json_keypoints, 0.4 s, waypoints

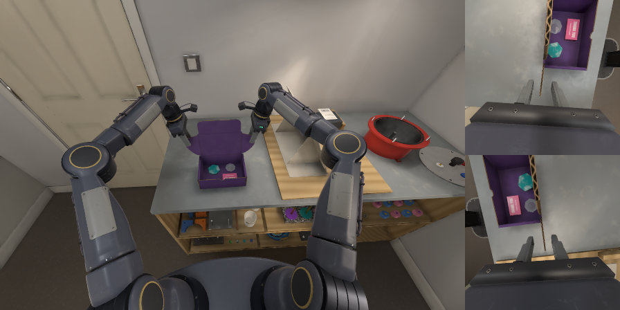R 634 -139 183, 1 22 -98, 100 -4 0, 36. L 637 148 182, 0 -23 -97, -100 2 0, 36. Base. Head -4 48. Camera 53 -6 717, 67 -5 -74, -8 -100 0
{"right": {"points": [632.3, -166.0, 299.6, 605.9, -138.3, 182.4, 661.9, -140.5, 182.7]}, "left": {"points": [636.8, 175.2, 299.2, 608.5, 148.4, 182.3, 664.7, 147.4, 182.4]}, "base": [0.0, 0.0, 0.000], "head": [-0.077, 0.836]}

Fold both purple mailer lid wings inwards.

{"right": {"points": [632.7, -165.9, 299.7, 624.0, -138.9, 182.7, 644.0, -139.6, 182.7]}, "left": {"points": [637.0, 175.2, 298.5, 626.6, 148.1, 181.6, 646.9, 147.8, 181.7]}}
